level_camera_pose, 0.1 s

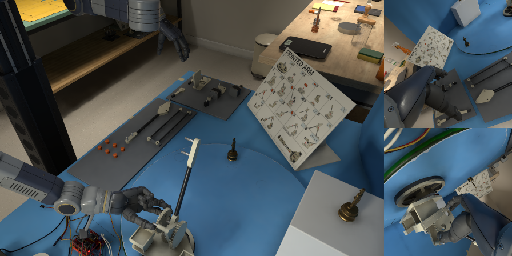R -89 696 450, 87 -2 -49, 44 48 76, 65, tips 15 5 125, 24 83 125, 6 86 125, -10 43 56, -22 42 51. L -88 564 1123, 0 100 0, -87 0 49, 96, tips 15 12 123, 21 -106 124, 4 -106 125, -13 -107 122, -28 -104 102. Base. Camera 816, 0 65 76, 100 1 0
R478674362587498451544548576065t500500500i500500500m500500500r500500500l500500500 L478641531500600500413500549096t500500500i500500500m500500500r500500500l500500500 B500500500

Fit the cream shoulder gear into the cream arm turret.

R477676361587498451544548576050t501508500i499492499m500501501
